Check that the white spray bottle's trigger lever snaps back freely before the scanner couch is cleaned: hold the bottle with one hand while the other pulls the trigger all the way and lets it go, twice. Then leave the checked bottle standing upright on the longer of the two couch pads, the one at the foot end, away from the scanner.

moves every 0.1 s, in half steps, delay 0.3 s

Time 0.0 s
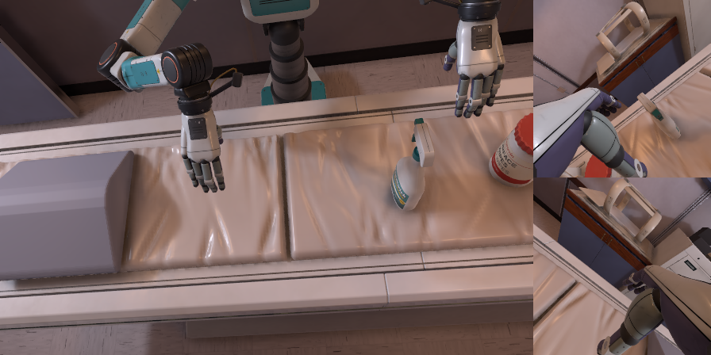C564 R451688347500600500504500400093t515490622i521603619m504605623r487605619l472601598e390680413 L571670371500600500496500600093t515510622i521397619m504395623r487394619l472398598e608671449

hold
R499498502500502497500t500504500i500497501m500496500r500496500l500498501 L499504502497498503500t500497500i500503501m500503500r500504500l500502501
R496498505498504493500t500505501i500498501m500499500r500495500l500497502 L497510503493494505500t500491502i500504502
R494500508496506489500t500518503i500491503m500495501 L498516506488488508500t500499500i500501500m500501500r500501500l500501500
R492500509494508485500t500501500i500498501m500498500r500499500l500499500 L496522507484484513500t500495500i500502500m500502500r500501500l500501500
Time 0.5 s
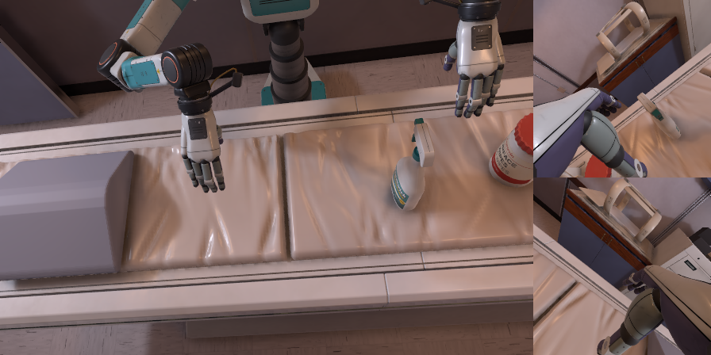C564 R450688347501600500503500400093t515491622i521603619m504604623r487604620l472601599e390680413 L571671371499600499495501600093t515509622i521397619m504396623r488395620l472399599e609672450

R491498508493510481500t500506500i500497501m500497500l500499500 L494528508482482516500t500487501i500506502m500505501
R488498511492512478500t501516499i500492502m500494500 L492534509479478516500t500501500i500501500m500501500r500501500
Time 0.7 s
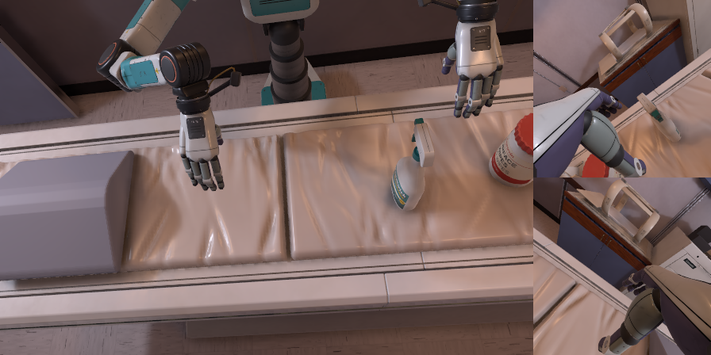C564 R450688347505600499501499400089t515497623i521600620m504603623r488601620l472599600e388681414 L571672371496600495491505599091t515505623i521400620m504397623r488398619l472400599e610673453

R487500513494514476500t500496499i500501500m500501500 L492536509477476518500t500505499i500498500l500501501
R487500513492514475500i500504499m500501500 L492536509476478519500
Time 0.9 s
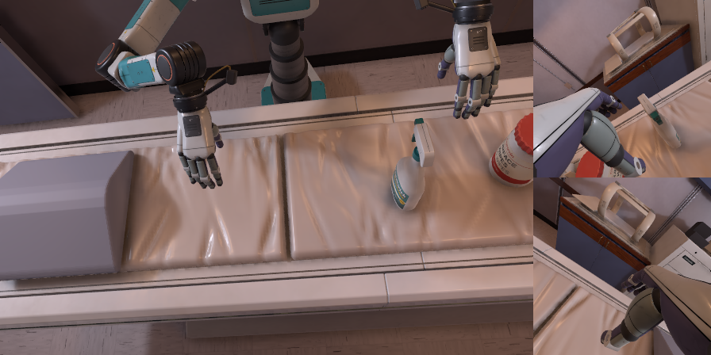C564 R449688348512599496497496400085t515499623i521598621m504600623r488601620l472599600e386683416 L570675371491599488484511598086t515501623i521401620m504399623r488398620l472401599e612674458

R487500513491514474500 L492538509476478519500
R488500514491516474500 L491538508476476519500
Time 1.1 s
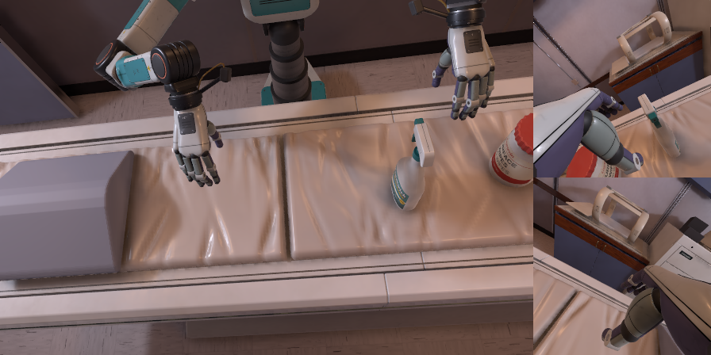C564 R448688349520598492491494401072t515508623i521593622m504598623r488601620l472598600e383686419 L569679372486597478474518595088t515503623i521401621m504399623r488398620l472401599e615675465

R487500513492516475500 L491536508476476519500l500499500
R488502511492514475500 L491538508478478521500
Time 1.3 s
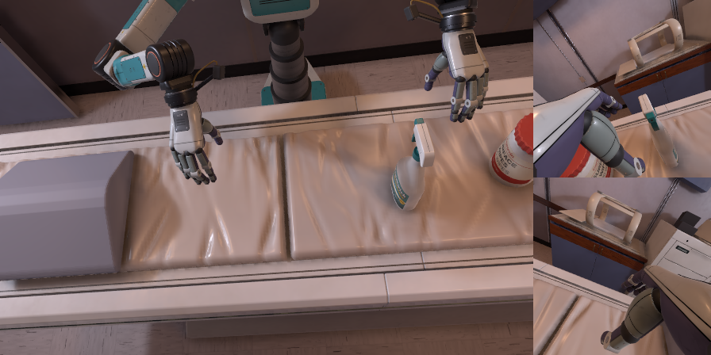C564 R448687350527596489487492401086t515498623i521598621m504600623r488601620l472598600e382687421 L568683372483594471467523592091t515505622i521400620m504399623r488398620l472402600e616674469

R490502512492514475500 L490538509479478519500
R488502514492514475500 L490538509477476518500
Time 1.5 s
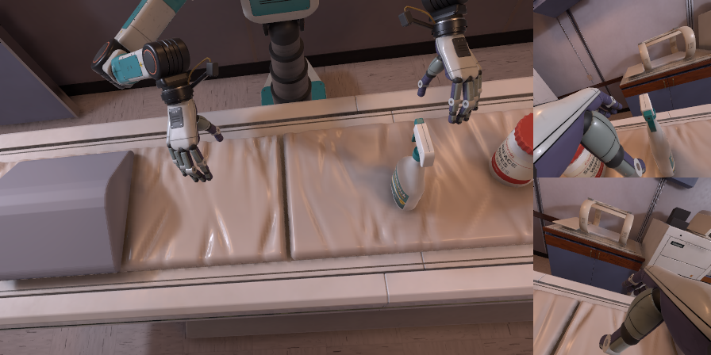C564 R446687351537591482478490403089t515496622i521599620m504600623r488601620l472598600e377691426 L567687373479588458455529584092t515506622i521400620m504398623r488398620l472402600e617672477

R488502514491514474500 L491538508476476519500
R487500513491514474500 L491538508476476519500
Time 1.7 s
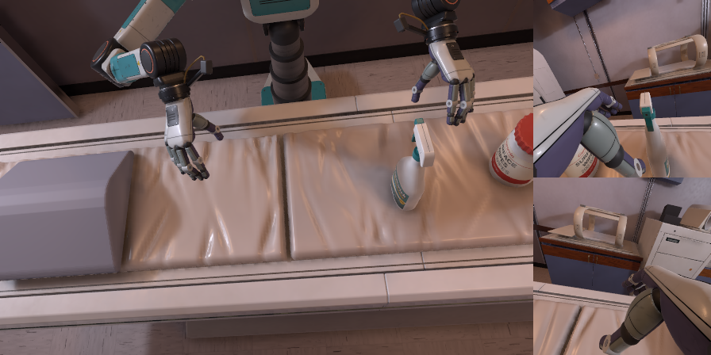C564 R445687353545587477472489405089t515496622i521599620m504600623r488601620l472598600e375694430 L566692373476583449446532578092t515506622i521400620m504398623r488398620l472401600e618672479

R488500514492514475500 L489538507476476519500
R490502512492514475500e481514536 L489538507476476519500
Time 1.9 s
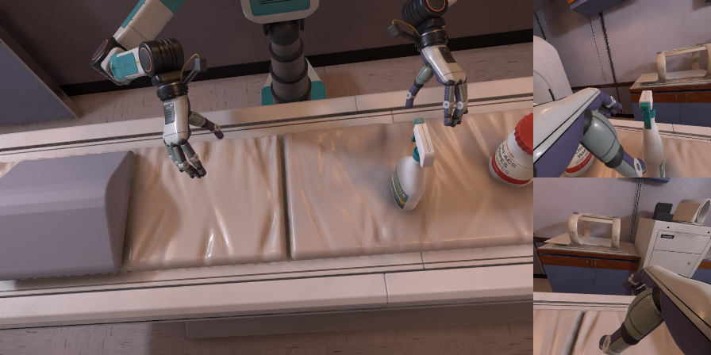C564 R444688353550582473468489406089t515496622i521599620m504600623r488601620l472598600e374695432 L565695374476578442439534572092t515506622i521400620m504398623r488398620l472401600e618672480

R490504512492514475500 L491538508476476519500
R488502514492514475500 L488538508476476519500
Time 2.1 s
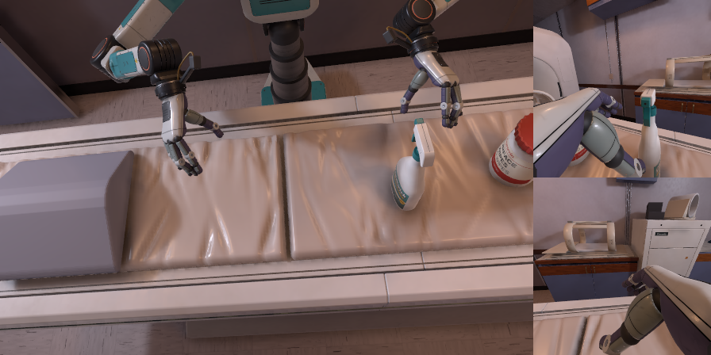C564 R443687355556576467461489408089t515496622i521599620m504600623r488601620l472598600e371697436 L564699374476571434431535563092t515506622i521400620m504398623r488398620l472401600e617675480

R488502514491516474500 L488540508476478519500e477570484
R490502512491516474500 L489540507477476518500e473572483
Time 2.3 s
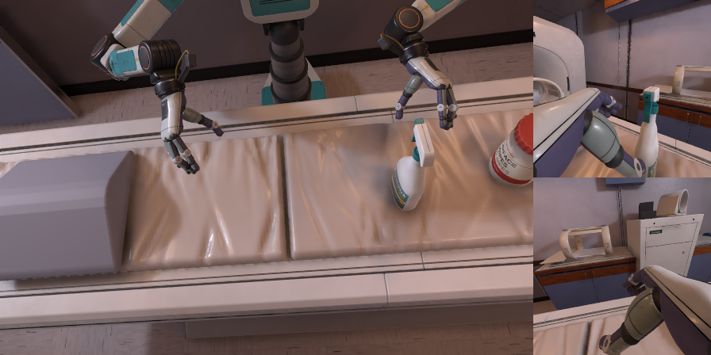C564 R442688356562568461454491412089t515496622i521599620m504600623r488601620l472598600e368700442 L563704375478560423421535550092t515506622i521400620m504398623r488398620l472401600e616684477

R490502512492514475500 L488540505477476518500
R490502512492514475500 L488540505477476518500
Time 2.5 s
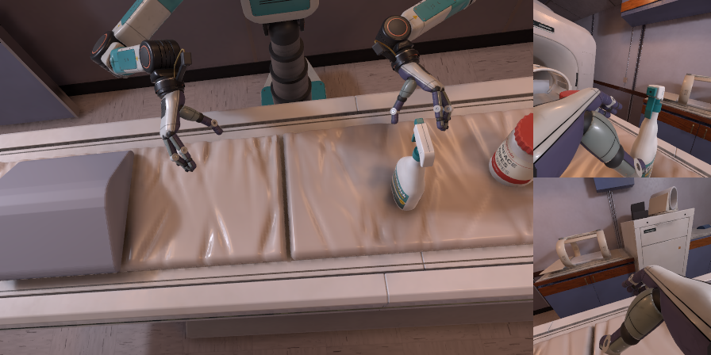C564 R441687357565562456450492414089t515496622i521599620m504600623r488601620l472598600e368701444 L561707376480554418416533543092t515506622i521400620m504398623r488398620l472401600e615688476

R491504514491514474500 L488540505476478519500
R493504512491514474500 L488538505476478519500
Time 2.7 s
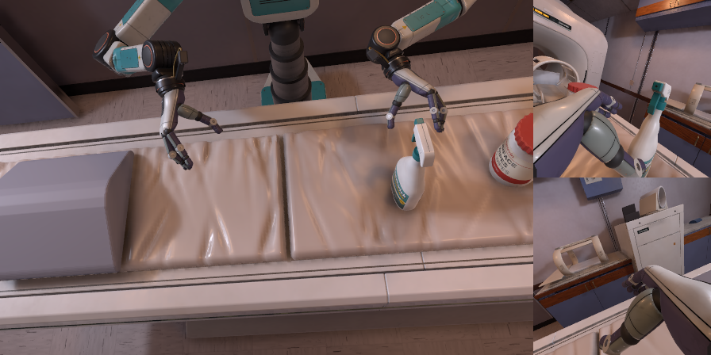C564 R440687358569552449443495418089t515496622i521599620m504600623r488601620l472598600e367705450 L560712376485543411409530529092t515506622i521400620m504398623r488398620l472401600e610700474

R493502512492514475500 L488538505477476518500e443584502
R491502511492514478500 L488538505477476518500e434588510
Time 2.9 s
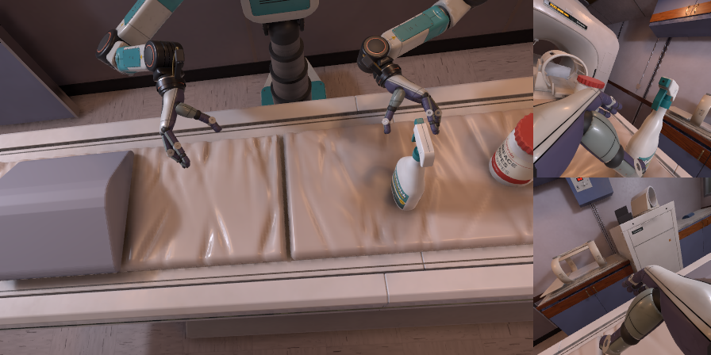C564 R439688360571543444438498421089t515496622i521599620m504600623r488601620l472598600e367709454 L559716376490534406405525519092t515506622i521400620m504398623r488398620l472401600e605708473

R494502511494512482500 L489534504479480516500e435578516
R496502507496508483500 L489528504484484513500e439564517
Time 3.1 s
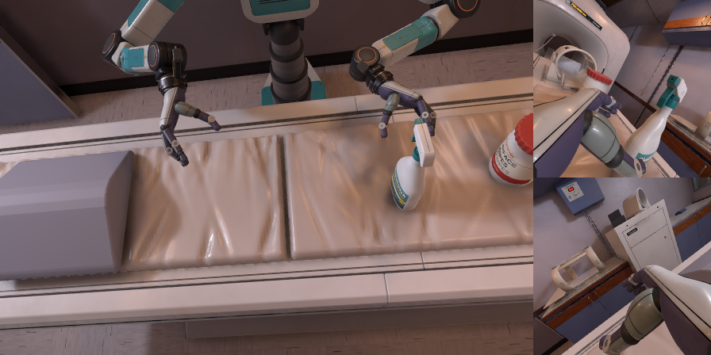C564 R438687361571534439434502425089t515496622i521599620m504600623r488601620l472598600e369713457 L558720377497525403402519508092t515506622i521400620m504398623r488398620l472401600e599717473

R498502506496506486500 L493522502488486511500e449548515
R496502505496506492500 L496516502491490508500e461534512
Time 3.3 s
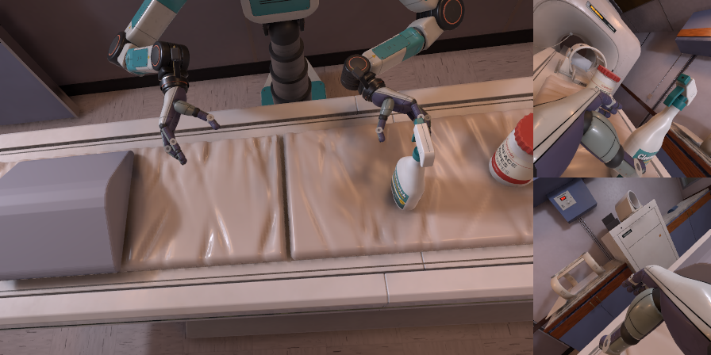C564 R437688362570528435431505428089t515496622i521599620m504600623r488601620l472598600e370717459 L557724377503517402401513499092t515506622i521400620m504398623r488398620l472401600e592726475

R497500503498504496500 L497510503495494503500e477520509
hold
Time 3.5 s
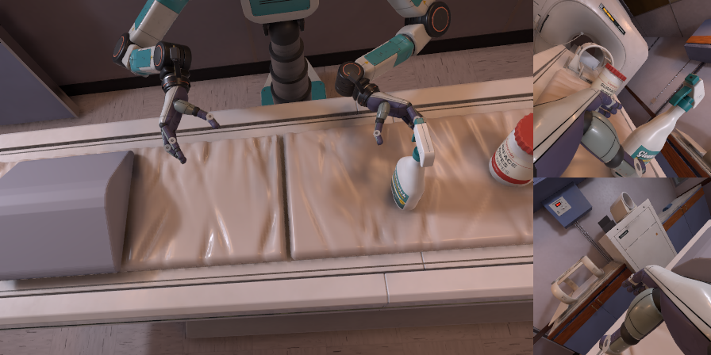C564 R437688362570523433430508429089t515496622i521599620m504600623r488601620l472598600e372720461 L556726378508513401401509493092t515506622i521400620m504398623r488398620l472401600e586732476

hold
hold
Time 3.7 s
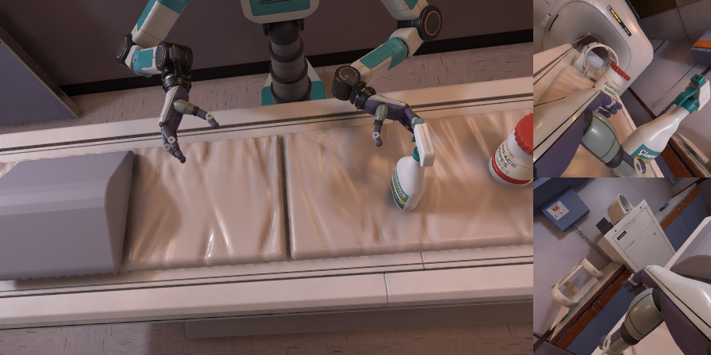C564 R437688362569521431429508431089t515496622i521599620m504600623r488601620l472598600e373721461 L556727378510511401401507491092t515506622i521400620m504398623r488398620l472401600e583734477

hold
L501500483e486510498
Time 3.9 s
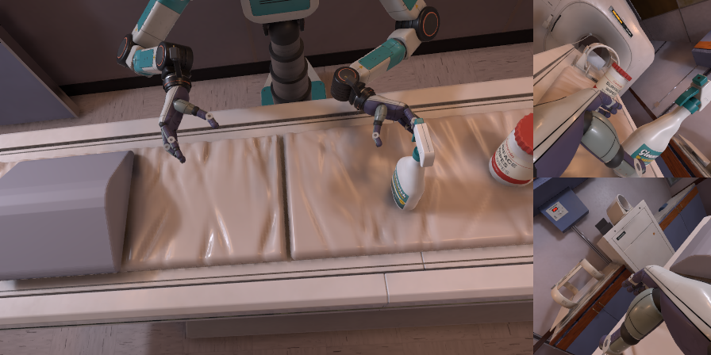C564 R437688362569521431429508431089t515496622i521599620m504600623r488601620l472598600e373721461 L556727378510511401401507490092t515506622i521400620m504398623r488398620l472401600e583734478

L503504466499500502500e474518494
L504506451e474514481
L506508443500502500500e483506467
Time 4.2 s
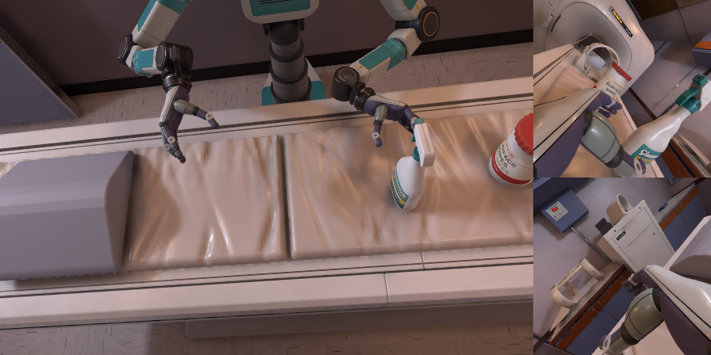C564 R437688362569521431429508431089t515496622i521599620m504600623r488601620l472598600e373721461 L556727376510511401401507491092t515506622i521400620m504398623r488398620l472401600e582735477

L506508437e485502462
L504508439e484500460
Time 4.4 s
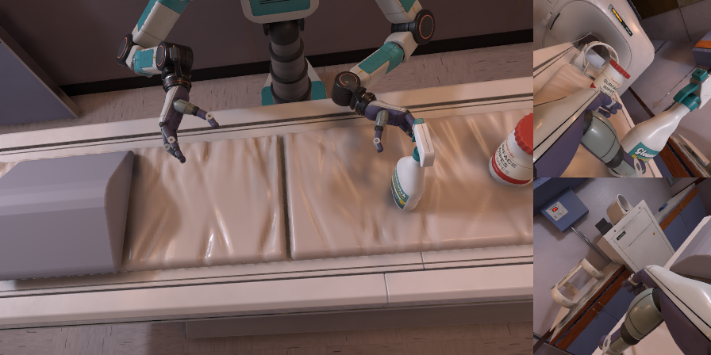C564 R437688362569521431429508431089t515496622i521599620m504600623r488601620l472598600e373721461 L556728371510510401401507490092t515506622i521400620m504398623r488398620l472401600e579737475

L504504446e484498463
L503502456e489498470
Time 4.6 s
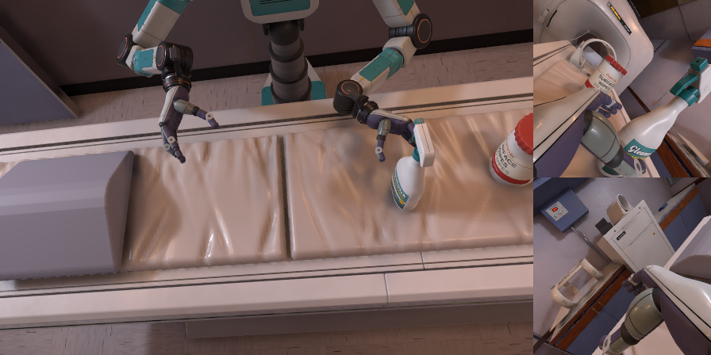C564 R437688362569521431429508431089t515496622i521599620m504600623r488601620l472598600e373721461 L557729364509510401401507491092t515506622i521400620m504398623r488398620l472401600e577737471

L503500466
L503500474
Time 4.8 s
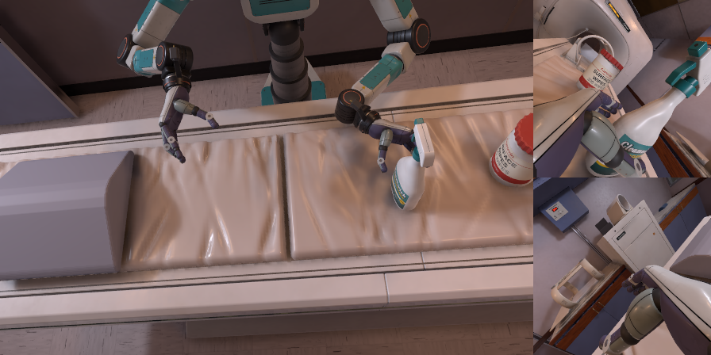C564 R437688362569521431429508431089t515496622i521599620m504600623r488601620l472598600e373721461 L557730359509510401401507491092t515506622i521400620m504398623r488398620l472401600e576737469

L502498486
hold
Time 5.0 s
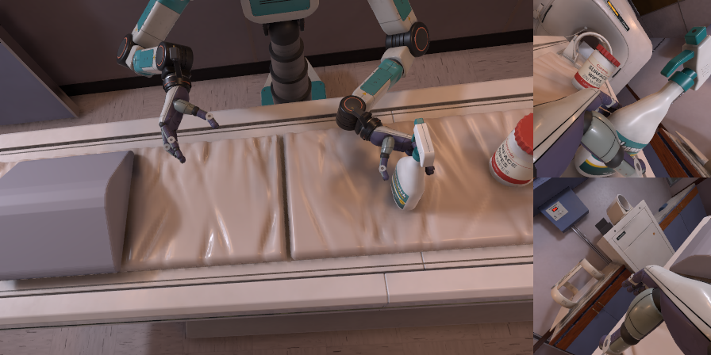C564 R437688362569521431429508431089t515496622i521599620m504600623r488601620l472598600e373721461 L558730354509510401401507491092t515506622i521400620m504398623r488398620l472401600e574737465

hold
Lt500498500i500502500m500502500r500501500l500501501
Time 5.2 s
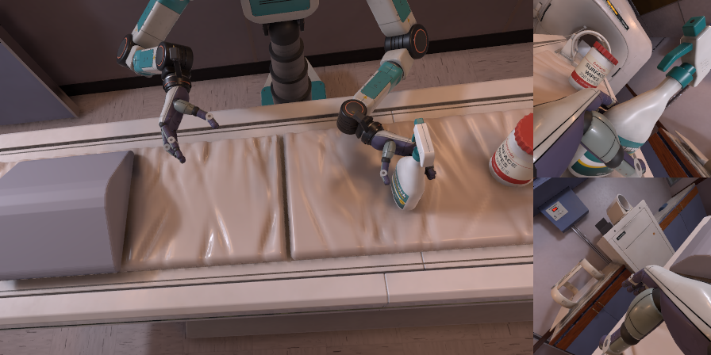C564 R437688362569521431429508431089t515496622i521599620m504600623r488601620l472598600e373721461 L558730352509510401401507491092t515506622i521400620m504398623r488398620l472401600e573737463

Lt500495500i500505501m500505500r500505500l500504502
Lt500491500i500507502m500508500r500508500l500506503
Lt500490500i500506502m500510500r500510500l501508503
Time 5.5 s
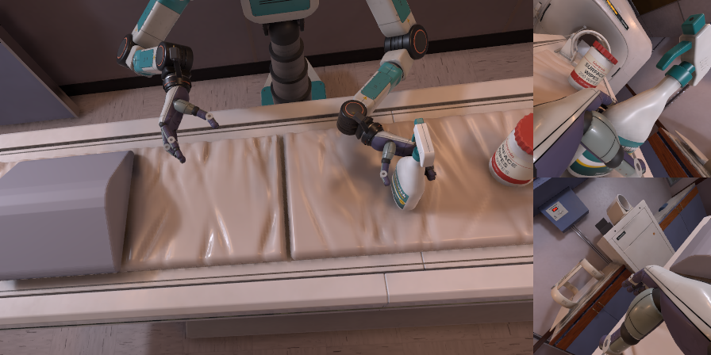C564 R437688362569521431429508431089t515496622i521599620m504600623r488601620l472598600e373721461 L558730352509511401401507491092t515506622i521400620m504398623r488398620l472401600e573737462

Lt500489500i500507502m500511500r500510500l501509503
Lt500490500i500509501m500511500r500511500l500508503
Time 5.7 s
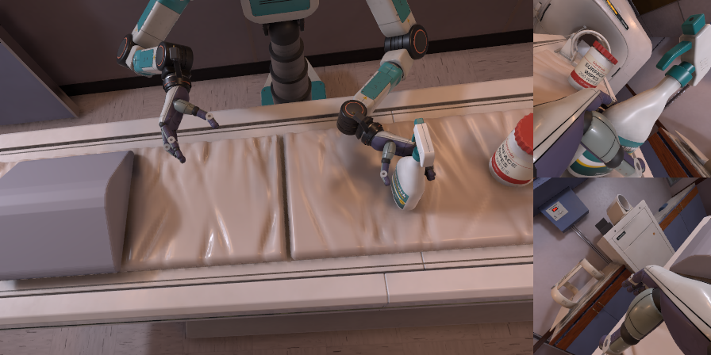C564 R437688362569521431429508431089t515496622i521599620m504600623r488601620l472598600e373721461 L558730352509511401401507491085t515503622i521403621m504402623r488402620l472403601e573737462

Lt500491500i500510501m500511500r500511500
Lt500494500i500511500m500511500r500511500l500505502
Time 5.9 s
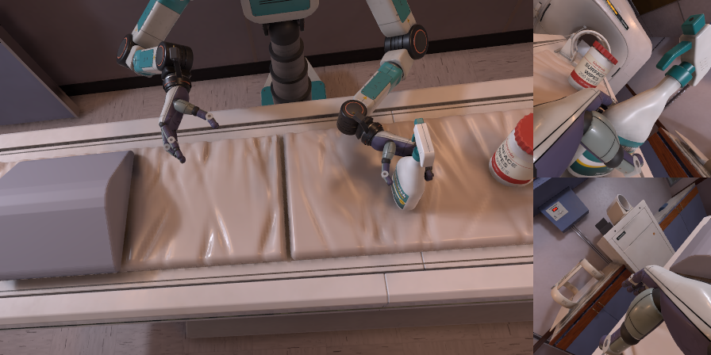C564 R437688362569521431429508431089t515496622i521599620m504600623r488601620l472598600e373721461 L558730352509511401401507491076t515498622i521406622m504406623r488406620l472407603e573737462

Lt500495500i500511500m500511500r500511500l500506502
Lt499500500i500499500m500501500r500503500l500506501
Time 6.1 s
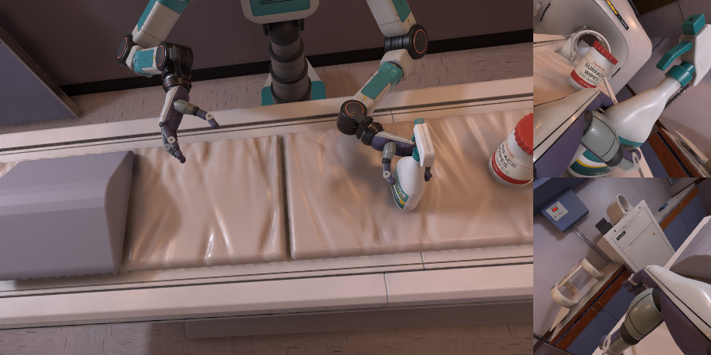C564 R437688362569521431429508431089t515496622i521599620m504600623r488601620l472598600e373721461 L558730352509511401401507491064t515491622i521411623m504413623r488413620l472413605e573737463

Lt501489498i500502500m500502499r500502499
Lt502472494i499510500m500505498r500499499
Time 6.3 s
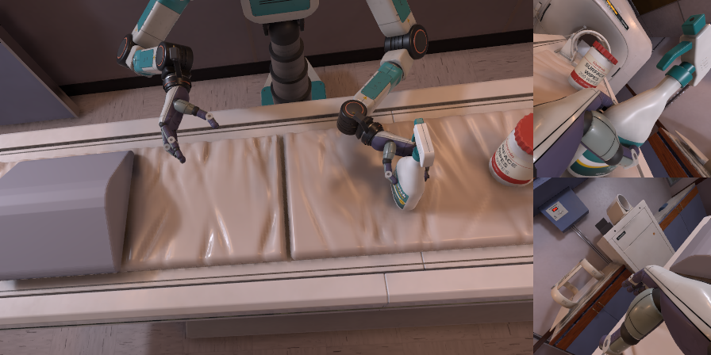C564 R437688362569521431429508431089t515496622i521599620m504600623r488601620l472598600e373721461 L558730352509511401401507491053t515487622i521419623m504420623r488421620l472416606e573737463

Lt503463489i499519498m500510497r500505499
Lt502466490r500505500
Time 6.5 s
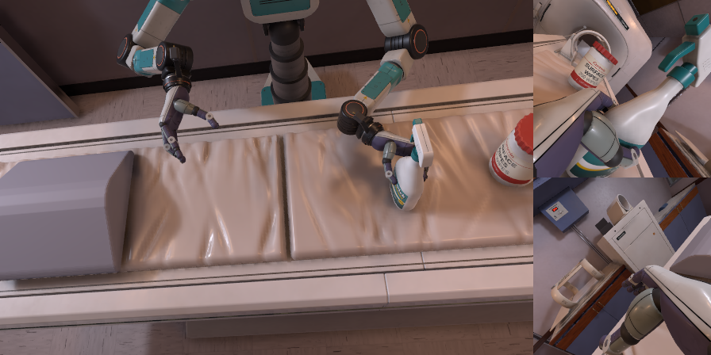C564 R437688362569521431429508431089t515496622i521599620m504600623r488601620l472598600e373721461 L558730352509511401401507491054t515489622i521419623m504421623r488422620l472421607e573737463

Lt503463488i500524496m500515497l500502501
Li500523496l500505501
